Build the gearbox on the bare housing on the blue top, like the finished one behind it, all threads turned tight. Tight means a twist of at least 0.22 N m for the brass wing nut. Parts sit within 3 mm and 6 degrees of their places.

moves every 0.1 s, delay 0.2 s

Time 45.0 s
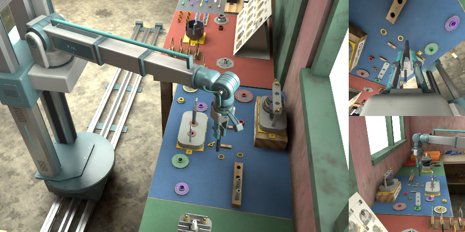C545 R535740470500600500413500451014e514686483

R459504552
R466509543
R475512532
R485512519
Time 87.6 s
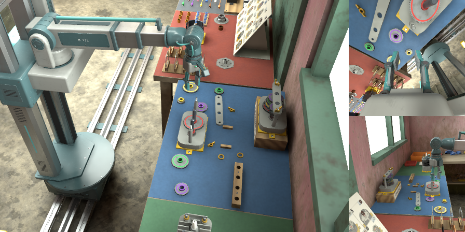C545 R516744543501600499414500449039e491689547

R501527568
R501538559
R501545549
R500546533
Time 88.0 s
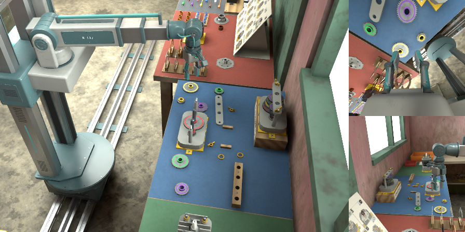C545 R516751566500600499414499449039e492694567

R500540520
R500529509
R500518504
R500509502
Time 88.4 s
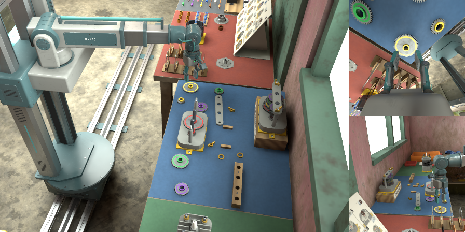C545 R517765577500600499414499449039e492706578

R500504501
hold
hold
hold
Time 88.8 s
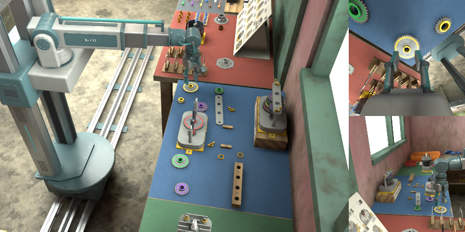C545 R517769578500600500414500449039e492710578

R500506500
R500512500
R500517500
R500518499
R500515499
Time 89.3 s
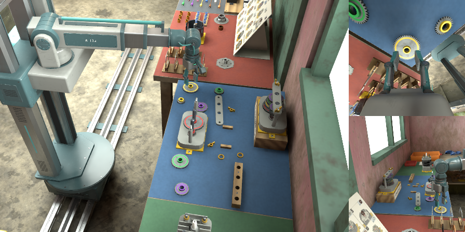C545 R517770578500600500414500449039e492712578

R500511500
R500507500
R500504500500500500471
hold
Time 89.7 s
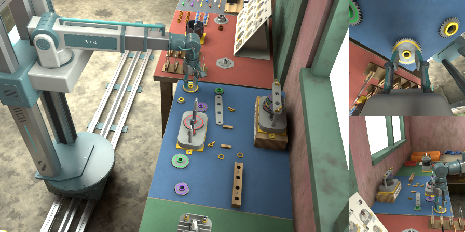C545 R517776578500600500414500449039e492716578

hold
hold
hold
hold
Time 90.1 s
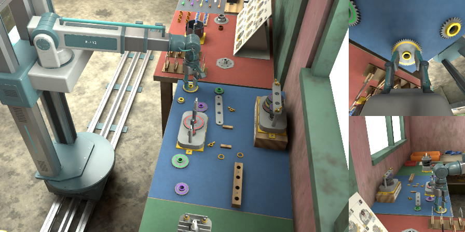C545 R517777578500600500414500449034e492717578

hold
hold
R500488500
R500475498
